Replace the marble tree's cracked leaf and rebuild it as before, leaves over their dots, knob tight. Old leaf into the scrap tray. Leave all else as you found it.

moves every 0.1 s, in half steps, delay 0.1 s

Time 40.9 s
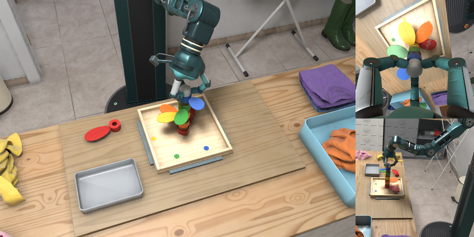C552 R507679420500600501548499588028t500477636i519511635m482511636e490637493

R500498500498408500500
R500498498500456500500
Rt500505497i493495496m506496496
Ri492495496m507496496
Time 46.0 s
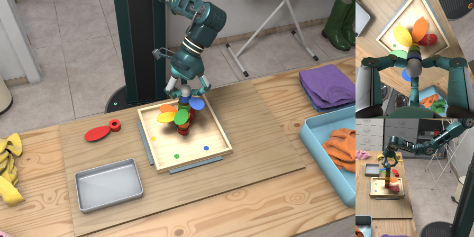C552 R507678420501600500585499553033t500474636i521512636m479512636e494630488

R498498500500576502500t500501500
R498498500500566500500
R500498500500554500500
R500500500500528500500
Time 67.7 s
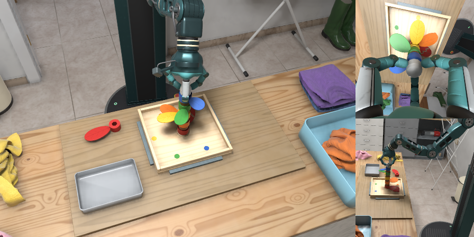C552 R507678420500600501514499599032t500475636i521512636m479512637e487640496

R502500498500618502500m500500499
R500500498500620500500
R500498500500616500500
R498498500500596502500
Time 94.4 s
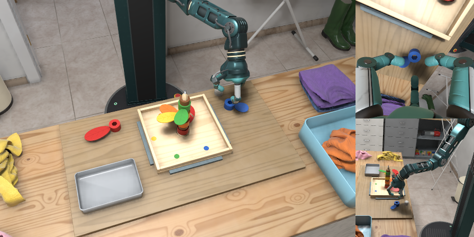C552 R548710450501600500487500599048t500468637i528516637m471516636e500647515

R463422471500536500500
R461430471500538500500
R459438471500538502500
R461444471502538502500
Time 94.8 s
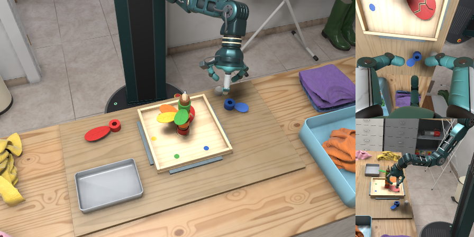C552 R540694444501600500515500599048t500468637i528516637m471516636e499646512

R461450471502538500500
R463454471500536500500
R461458471500536502500
R461462471500538502500
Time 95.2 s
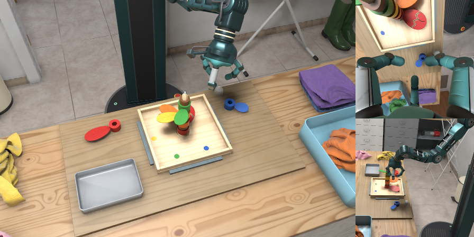C552 R532683438501600500542500591048t500468637i528516637m471516636e500642506

R461466471500538502500
R461468471500536502500
R461470471500536500500
R461474471500538500500
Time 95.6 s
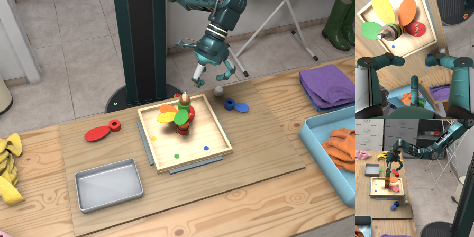C552 R523676431500600500565500576048t500468637i528516637m471516636e500637499

R461480471500538500500
R459484471500536500500
R459488473500536502500
R461494473502536502500
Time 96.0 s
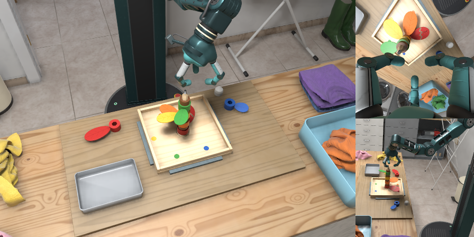C552 R514671425500600500584500554048t500468637i528516637m471516636e499632492

R465500473500534500500
R473510479500526500500
R482516487500516500500
R492512494500508500500
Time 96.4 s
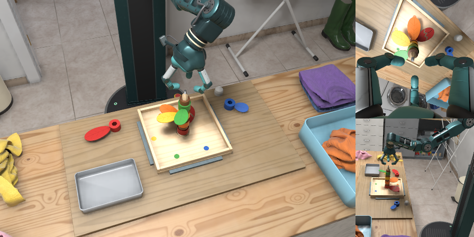C552 R507672420500600500594500534048t500468637i528516637m471516636e497626485

hold
hold
hold
hold
R500512500
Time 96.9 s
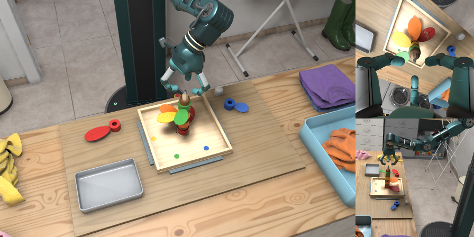C552 R507673420500600500595500532048t500468637i528516637m471516636e496625484

R500528500
R500546500
R500560500
R500564500
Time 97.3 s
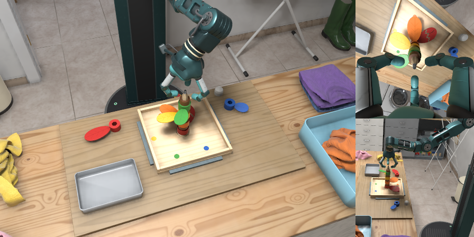C552 R507681419500600500595500532048t500468637i528516637m471516636e496625485

R500562500
R500550500
R500534500
R500516500
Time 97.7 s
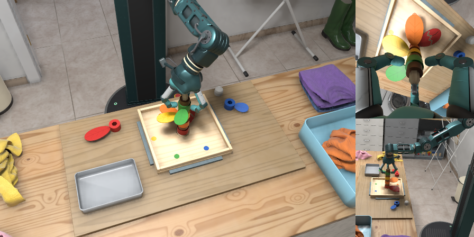C552 R507693420500600500595500532048t500468637i528516637m471516636e496625484

hold
R500500500
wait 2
Rt500502500i498499500m503498500
Rt500504500i496498500m505497500
Ri495497500
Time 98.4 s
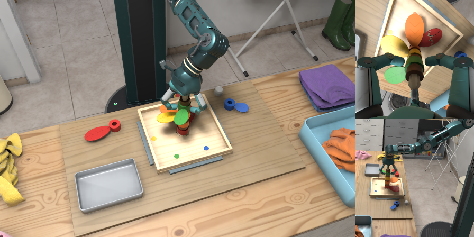C552 R507694419500600500595500532047t500468637i527516637m472516636e496624484

Rt500504500i495497500m504497500
Rt500506500i495497500m504497500
Ri495497500m504497500
Rt500499500i499500500m504497500
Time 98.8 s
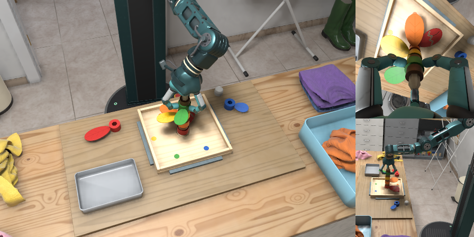C552 R507694420500600500595500532035t500474637i522513637m478513636e496624484

Rt500500499i498499499m502499499
Rt500502497i495497496m504498497
Rt500504497i494496496
R500498500t500503498
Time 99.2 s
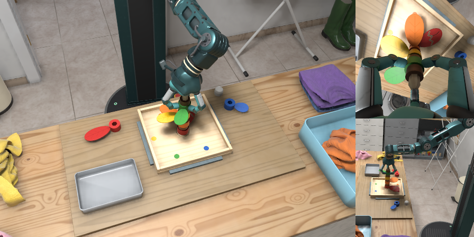C552 R507694420500600500595500532032t500474636i521512636m479512636e496624484

R500480500i495497498
R500460500
R500442500
R500430500m504497498
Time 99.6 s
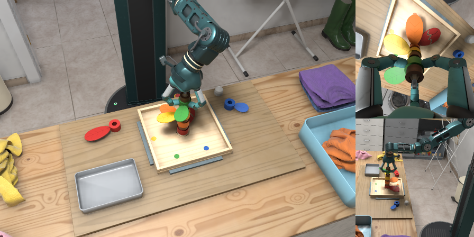C552 R507688420500600500595500532032t500475636i520512636m479512636e496625485

R500430500t500503499i495496497m505497497
R500436500i494496497
R506450506t500504498i493495496m506496496
R514468512500496500500i493495496m506496497
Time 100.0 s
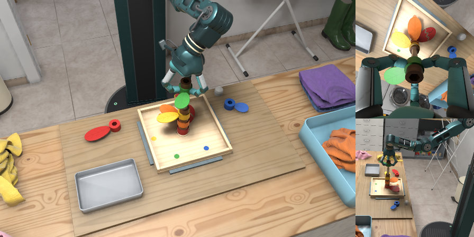C552 R507674420500600500595500532032t500475636i520512636m479512636e496625485

R531486529500490500500i494496496
R546500548500486502500i494495496
R562512560500482502500t500503499i495496497m505497498
R570522566502480500500t500502499i496497497m503497498
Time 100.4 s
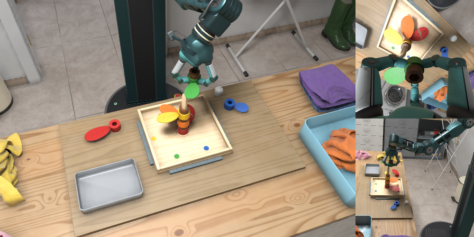C552 R515672427500600500592501539031t500475636i520512636m480512636e499629489

R572528570502478500500i496497497m503497498
R570530568500478500500i496496498m504497498
R570532568500476498500i496496498m504497498
R570534566500476498500
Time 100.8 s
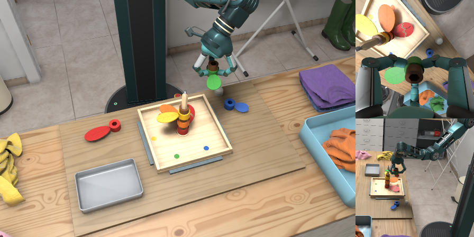C552 R530678442499600500584501554032t500474636i520512636m479512636e505636500

R568538566500476500500
R568540566502476500500i496496497m504497498
R568542566502478500500i496496497m504497498
R568544564500478498500i496496497
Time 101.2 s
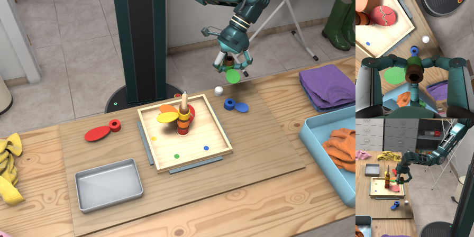C552 R545686457499600500573500568032t500474636i520512636m479512636e509640510

R566546564500476498500i496496498m503497498
R564546562500478500500i496496498m503497498
R558548556500480500500t500503499i496496497m504496497
R549546546500482498500i495495497m504496497
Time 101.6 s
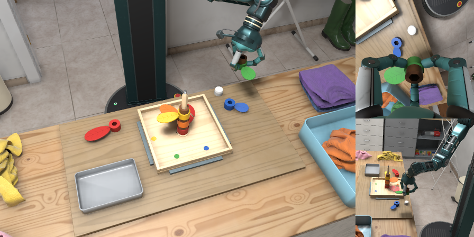C552 R560696471499600500560501580032t500474636i520512636m479512636e514641518

R531540531500488498500i495495497m505496497
R517530517t500504498i494494496m505495496
R506516506i495495497m504496497
Rt500503499i496496498m503497498
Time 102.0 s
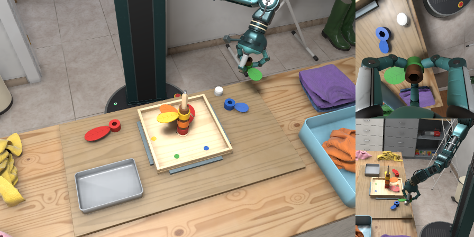C552 R566704477500600500554500584031t500475636i520512636m480512635e517640522

Ri496496498m503497499
R500500500502498500500i496496498m503497499
Ri496496497m503496498
R500500500500500500500i496496497m503496497
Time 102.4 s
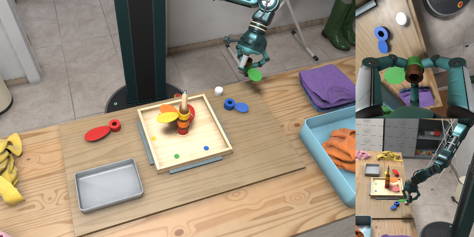C552 R566705477500600501554500584032t500475636i520512636m479512636e517640522

Ri496496497m503496497
R500508500i496496498m503496498e500510500
R500524500i496496497m503496498e500526500
R500540500i496496497m503496498e500540500
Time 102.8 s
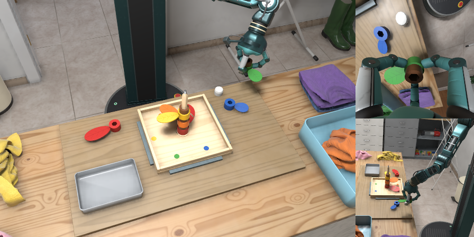C552 R566706477500600500554500584032t500475636i520512636m479512635e518640522

R500550500i496496497m503496498e500544500
R500552500i497496497m503496498e500542500
R500546500i497496498m503496498e500540500
R500540500i497496498m503496498e500540500
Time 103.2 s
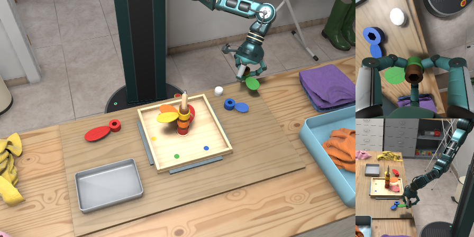C552 R566717477500600500554500584032t500475636i520512636m479512635e518649522

R500538500i497496498m503496498e500540500
R500532500t500503498i496495498m503496498e498542500
R500516500i497495498m503496498e498532502
Ri497495498m503496498
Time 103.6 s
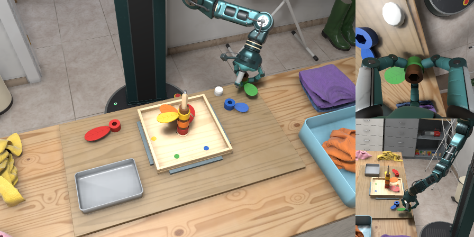C552 R566725477500600500554500584032t500475636i520512636m479512635e518658522

Ri496495498m503496499
Ri496495498m503496499
Ri497495498m503496498
Ri497495498m503496498
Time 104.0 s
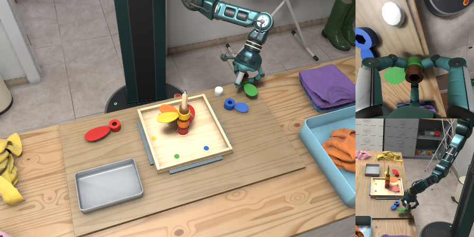C552 R566724477500600500554500584032t500475636i520512636m479512636e518660522

R500512500500502500500i497495498m503496498
R500526500498506502500i497495498m503496498
R500530502i497495498m503496498
R500526502i497495498m503496498
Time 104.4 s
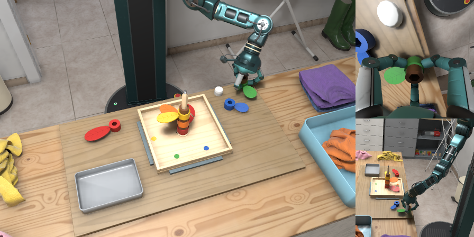C552 R566728477499600500556501583032t500475636i520512636m479512636e518659522

R500516500i497495498m503496498
Ri497495497m503496498
Ri497495497m503496498
Ri497495497m503496498
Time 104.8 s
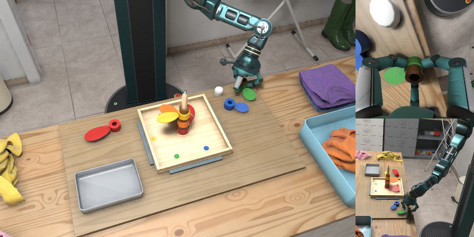C552 R566731477499600499556501583032t500475636i520512636m479512636e520658521

Rt500503499i497496498m502496498
Rt500501499i499498499m501498499
Rt500499500i500500501m500500501
Ri501500500m499501500
Rt500498500i501501500m498501500
Rt500498500i502501500m498501500
Rt500496500i504502500m497502500
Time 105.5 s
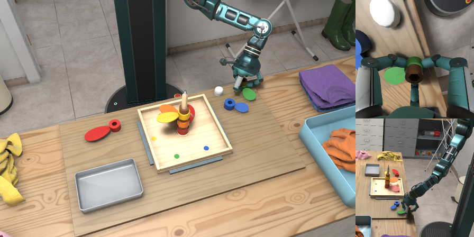C552 R566731477499600499556501583035t500473636i522513636m478513636e519658521

Rt500495500i506503500m495503500
hold
Rt500498501m497502501
hold
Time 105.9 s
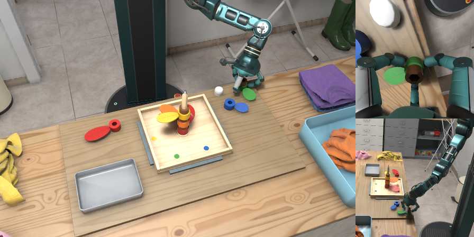C552 R566731477499600499556501583046t500468636i527516637m473516636e519658521

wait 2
R500484500
R500460500
R500446500
R500440498
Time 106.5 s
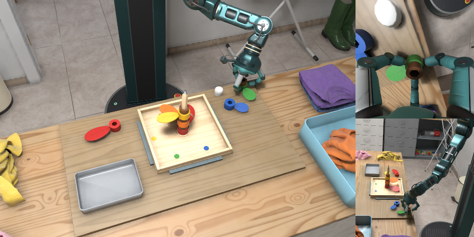C552 R566727477499600499556501583048t500467637i528516637m472516637e519659522

R512440490496502492500
R529442479493504482500
R539436463489512472500
R544420447489520464500
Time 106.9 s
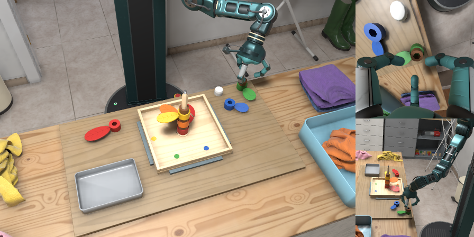C552 R569714475506600496557500582048t500467637i528516637m472516637e518660522

R536412433491526458500
R527412423491534456500
R515418416494540454500
R503420412497542456500
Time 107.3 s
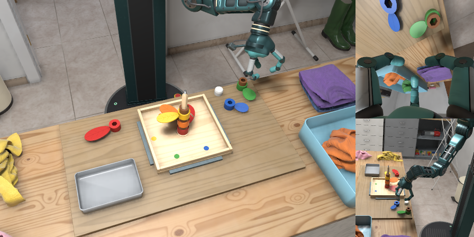C552 R578696461533593485570486570048t500467637i528516637m472516637e518657516

R489426408499544456500
R477430403501546458500
R463438405503548460500
R453442406503548460500
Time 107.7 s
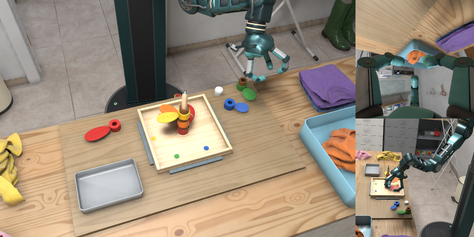C552 R577679440554578469581461544048t500467637i528516637m472516637e515653506

R443450408505548462500
R435454410507548464500
R427462414507550464500
R417468419507550466500
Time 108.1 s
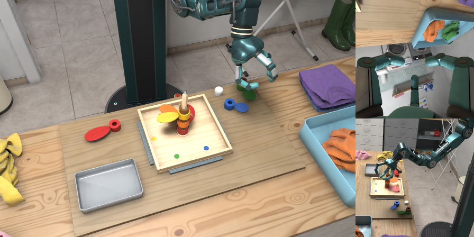C552 R565667419560563451577437512048t500467637i528516637m472516637e508650496

R410474425509550468500
R406482431511548468500
R431490454509534478500
R471496481504514492500
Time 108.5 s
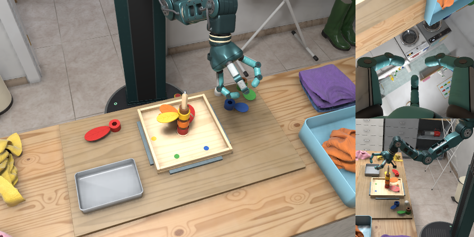C552 R546661402552553433557420481048t500467637i528516637m472516637e499648488

hold
hold
hold
hold
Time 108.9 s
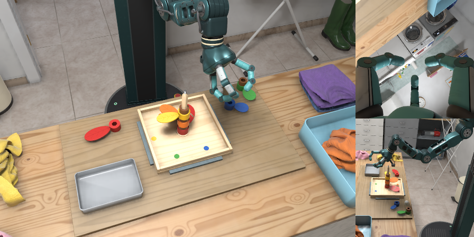C552 R542660399550553431553419476048t500467637i528516637m472516637e497648487

R453500478504522488500
R407500457511542474500
R386504452515550470500
R383510458517550473500
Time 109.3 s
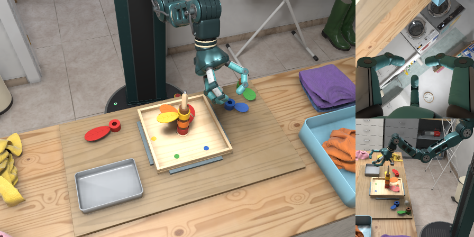C552 R533660395544551426541415466048t500467637i528516637m472516637e492648485

R383518468517548475500
R385524476517548475500
R386530486519548475500
R386534494521548477500
